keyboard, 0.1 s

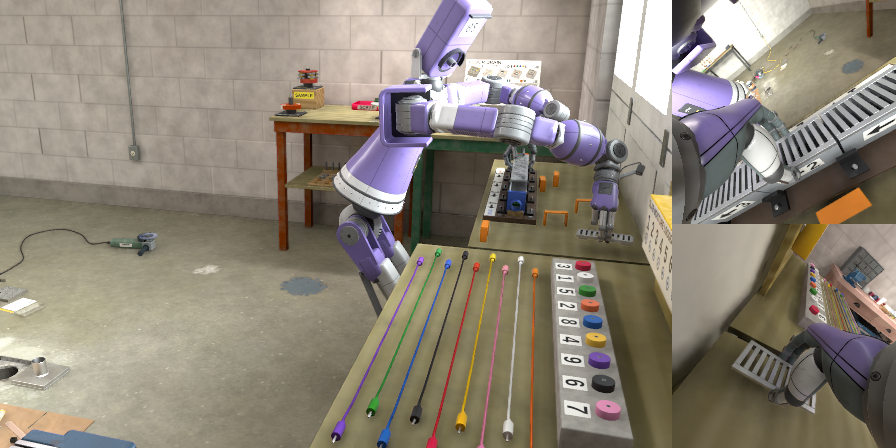R 718 560 1647, 0 100 1, -41 1 -91, 47, tips 15 15 124, 23 77 125, 7 77 125, -10 42 56. L 659 518 2286, 0 100 0, 96 0 -28, 52, tips 16 -12 124, 24 -78 125, 6 -78 125, -10 -42 57. Base. Camera 1499, 0 31 95, 100 0 0

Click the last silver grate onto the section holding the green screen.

R> a5 r17 w15 q5 x14 L> r1 z3 thumb 0 1 0 index 0 -2 0 middle 0 -1 0
